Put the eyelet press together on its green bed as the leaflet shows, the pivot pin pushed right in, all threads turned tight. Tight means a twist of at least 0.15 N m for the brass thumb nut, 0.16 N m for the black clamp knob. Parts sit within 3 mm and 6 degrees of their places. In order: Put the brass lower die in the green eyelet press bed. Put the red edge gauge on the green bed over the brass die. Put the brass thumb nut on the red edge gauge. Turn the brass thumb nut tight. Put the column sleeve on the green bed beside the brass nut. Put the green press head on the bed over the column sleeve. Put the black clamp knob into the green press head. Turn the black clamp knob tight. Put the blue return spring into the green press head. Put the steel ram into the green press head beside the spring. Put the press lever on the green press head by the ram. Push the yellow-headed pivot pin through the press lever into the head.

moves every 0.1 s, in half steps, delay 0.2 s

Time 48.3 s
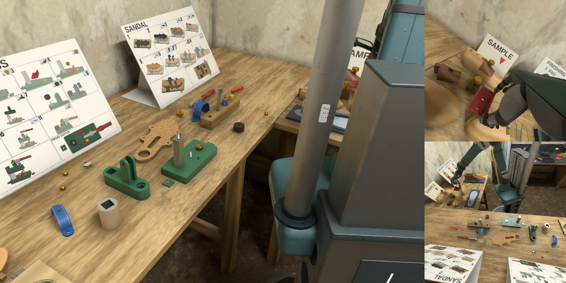C533 R642614523488599509557500582040t515509624i515584625m506545563e605517424

R498498500 B500500547
B500500557
B500500565
R498500500 B500500571
B500500574
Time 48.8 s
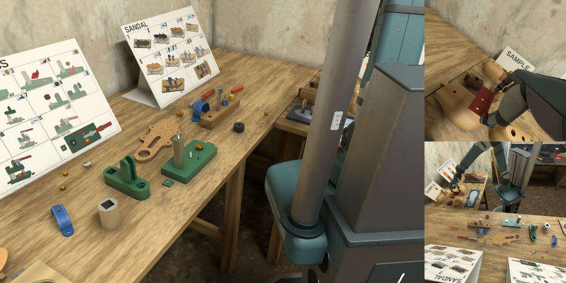C533 R616614530486599506541500591040t515509624i515584625m506545563e598517425

B500500575
B500500572
B500500567
B500500559
B500500549
